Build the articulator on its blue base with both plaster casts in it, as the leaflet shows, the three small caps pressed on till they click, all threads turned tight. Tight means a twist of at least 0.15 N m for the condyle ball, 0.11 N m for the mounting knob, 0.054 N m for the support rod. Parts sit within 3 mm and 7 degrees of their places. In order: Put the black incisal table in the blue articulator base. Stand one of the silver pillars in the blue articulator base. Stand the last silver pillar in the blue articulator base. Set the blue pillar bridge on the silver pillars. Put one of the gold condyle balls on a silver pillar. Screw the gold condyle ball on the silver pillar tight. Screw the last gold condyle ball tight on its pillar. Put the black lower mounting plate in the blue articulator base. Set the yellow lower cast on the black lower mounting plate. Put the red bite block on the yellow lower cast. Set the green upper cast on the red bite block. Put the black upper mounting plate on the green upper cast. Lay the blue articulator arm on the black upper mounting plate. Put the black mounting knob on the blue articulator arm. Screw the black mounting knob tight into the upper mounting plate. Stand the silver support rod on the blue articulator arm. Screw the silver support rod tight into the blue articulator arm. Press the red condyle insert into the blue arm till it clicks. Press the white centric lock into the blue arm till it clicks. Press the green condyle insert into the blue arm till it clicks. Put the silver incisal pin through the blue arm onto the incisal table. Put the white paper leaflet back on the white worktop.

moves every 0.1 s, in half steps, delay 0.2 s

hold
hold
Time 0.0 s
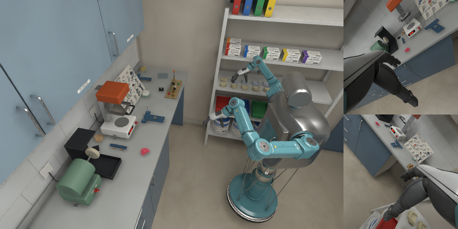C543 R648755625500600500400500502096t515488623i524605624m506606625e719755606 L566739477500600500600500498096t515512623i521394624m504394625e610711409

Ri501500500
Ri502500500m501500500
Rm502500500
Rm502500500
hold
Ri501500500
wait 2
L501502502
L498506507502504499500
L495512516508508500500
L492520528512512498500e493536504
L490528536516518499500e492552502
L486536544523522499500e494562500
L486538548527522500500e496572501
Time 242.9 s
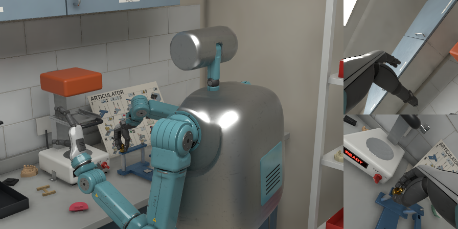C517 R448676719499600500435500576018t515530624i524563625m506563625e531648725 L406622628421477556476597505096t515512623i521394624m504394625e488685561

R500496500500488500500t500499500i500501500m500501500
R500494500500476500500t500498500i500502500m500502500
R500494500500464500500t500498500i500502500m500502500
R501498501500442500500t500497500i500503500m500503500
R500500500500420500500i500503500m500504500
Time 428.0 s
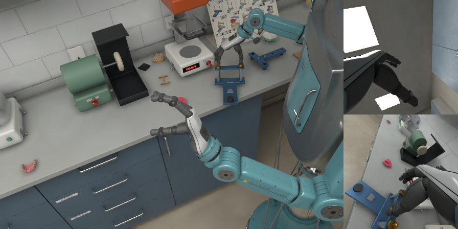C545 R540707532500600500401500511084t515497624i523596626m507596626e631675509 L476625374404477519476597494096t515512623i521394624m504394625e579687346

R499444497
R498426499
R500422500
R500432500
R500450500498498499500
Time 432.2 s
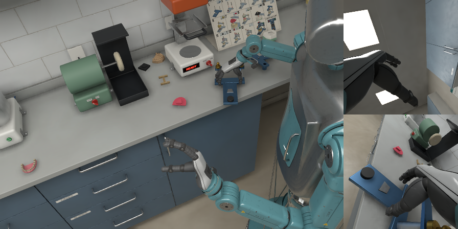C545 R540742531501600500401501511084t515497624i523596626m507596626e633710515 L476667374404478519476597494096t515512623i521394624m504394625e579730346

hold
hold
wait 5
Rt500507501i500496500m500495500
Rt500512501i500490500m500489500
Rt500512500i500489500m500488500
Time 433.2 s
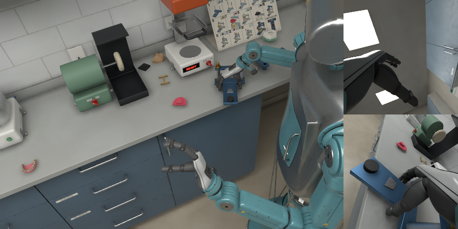C545 R540747531501600500401501511081t515498624i523595626m507595626e633711514 L476667374404477519476597494096t515512623i521394624m504394625e579730346

Rt500509500i500490500m500489500
Rt500497500i500501500m500500499
R500498500t501508500i500497500m500496499
Rt501521498i499492499m499491498
Rt502530496i499487499m499486497
Rt502527496i499487499
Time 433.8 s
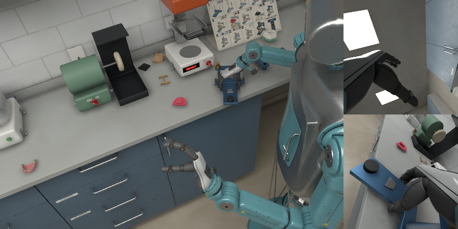C545 R540747531501600500401501511062t515508625i523586625m506586625e633711514 L476667374404477519476597494096t515512623i521394624m504394625e579730346

R498496499t502529495i499484499m500483497
R502494505500498500500
R507494515500492500500
R512494525502488501500 L501500498
R515494531499488502500
R516494533500488500500
R517494531500486500500
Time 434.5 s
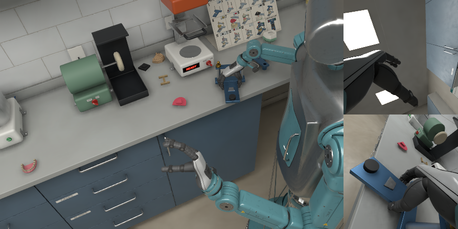C545 R543747536500600500400500504062t516508624i524585625m507585625e634708517 L476667374404477519476597494096t515512623i521394624m504394625e579730346

R517496531500486500500
R517496531500486500500
R519496532502486501500
R519494532502486501500
R517494531500486500500
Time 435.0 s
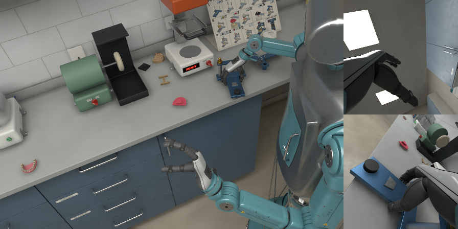C545 R547747544500600500400500490062t516508624i524585626m507585625e636703521 L476667374404478519476597494096t515512623i521394624m504394625e579730346

R515496529500486500500t500530496i499485499
R517496531500486500500
R519496532500486500500
R517494531500486500500
R517496529500486500500
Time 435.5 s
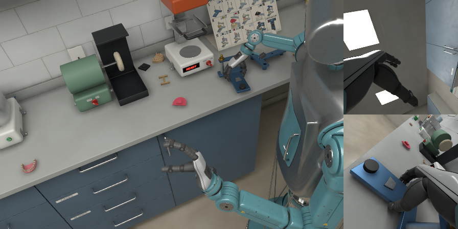C545 R551747553500600500403500477062t515508625i524585626m507585625e635700525 L476667374404478519476597494096t515512623i521394624m504394625e579730346

R515494529500486500500
R516496527500488500500
R510496520500492500500
R506500508
hold
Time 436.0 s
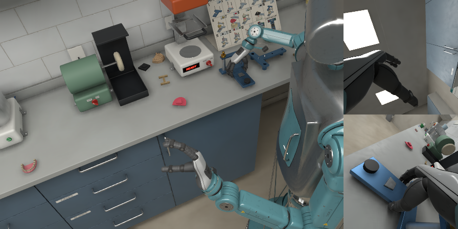C545 R555747560500600500406500466062t515508625i524585626m507585625e632697528 L476667374404478519476597494096t515512623i521394624m504394625e579730346

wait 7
Rt500515499i500493500m500492499
Rt501500500i500499500m500499500
Rt500499500i500501500m500501500
R503498499t500499500i500502500m500501500
Rt500499500i500502500m500502500
Rt500498500i500502500m500502500
R500500500t500493500i500508500m500508500
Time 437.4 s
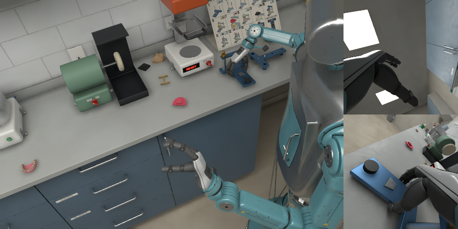C545 R555747560500600500406500466067t515505625i524587626m507587625e632697528 L476667374404477519476597494096t515512623i521394624m504394625e579730346

Rt500492500i500509500m500509500
Ri500506500m500506500
hold
R500490500
R500472500
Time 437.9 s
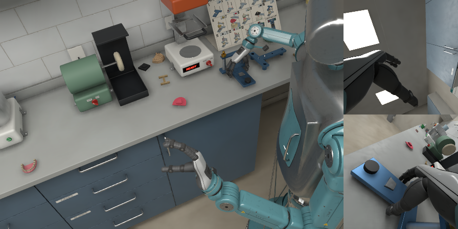C545 R555747560500600500406500466084t515497625i524597626m507596625e632697528 L476667374404477519476597494096t515512623i521394624m504394625e579730346

R500452500
R500436500t500501500
R500434500
R500446500
R498466499
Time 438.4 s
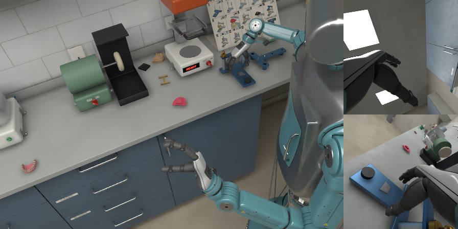C545 R555735560500600500406500466084t515497625i524597626m507596625e633694530 L476667374404477519476597494096t515512623i521394624m504394625e579730346

R498486499
hold
hold
hold
hold
hold
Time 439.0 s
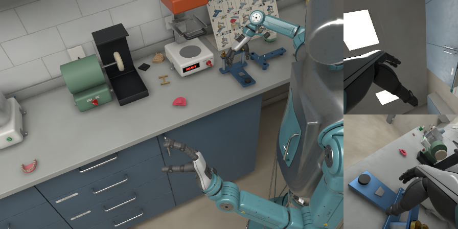C545 R555729560500600500406500466084t515498625i524597626m507596625e633692531 L476667374404477519476597494096t515512623i521394624m504394625e579730346

R499502502
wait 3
R500478500502494501500t500505500i500496500m500495500
R500454500502488501500t500510500i500490500m500489500
R500432500500484500500t500511500i500490500m500488500
R500414500498480499500t500510500i500490500m500488500
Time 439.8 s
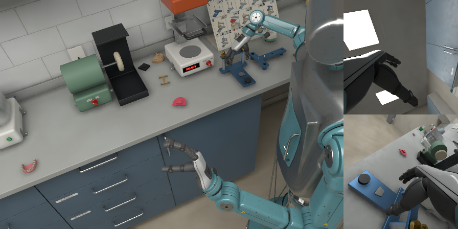C545 R555726561500600500407500463078t515501625i524594626m507593626e633691533 L476667374404477519476597494096t515512623i521394624m504394625e579730346

R502404505498476499500t500510500i500490500m500488500
R507404517501474498500t500509500i500490500m500488500
R522428546501474498500t500509500i500489500m500494500
R535462569500474500500t500503500i500494500m500496500
R536504572500476500500t500503500i500496500
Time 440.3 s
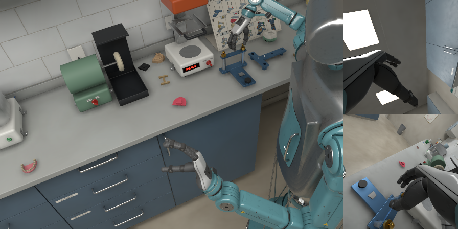C545 R556703563500600501417501445044t515516625i524577626m507573626e625680541 L476667374404477519476597494096t515512623i521394624m504394625e579730346

R530536559500478500500i500498499m500498499e479466518
R517550536501484498500t501509499i500495499m499496499
R506546513501492498500t500502500i500499500m500499500
R502528501i500501501m500501501
Rt500498500i500502500m500502500
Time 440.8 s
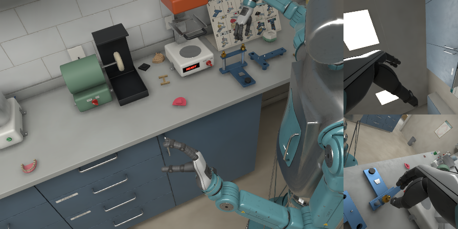C545 R563707578500600499429500430030t515524624i524569625m506569625e620673544 L476667374404477519476597494096t515512623i521394624m504394625e579730346

R500502500
hold
R500504500
R498522499
R498542499502498501500
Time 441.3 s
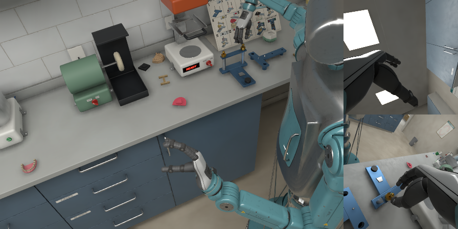C545 R563710578500600500429500430033t515522624i524571625m506571625e621674544 L476667374404477519476597494096t515512623i521394624m504394625e579730346

R497550501
R499546502
R500528500
hold
hold
